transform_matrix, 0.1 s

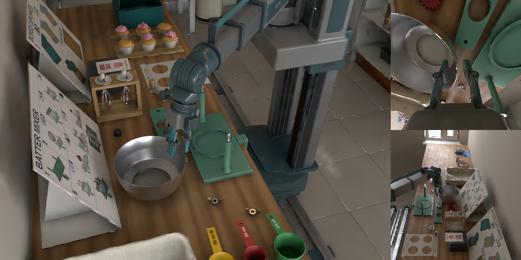R 583 534 86, 15 5 -99, -93 -34 -16, 33. Base. Camera 784 1358 885, -22 -72 -65, -96 28 1
matrix: 0.345 -0.927 0.150 0.583 -0.939 -0.341 0.054 0.534 0.001 -0.159 -0.987 0.086; gripper: 0.033
base: 0.000 0.000 0.000

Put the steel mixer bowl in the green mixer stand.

gripper: 0.000
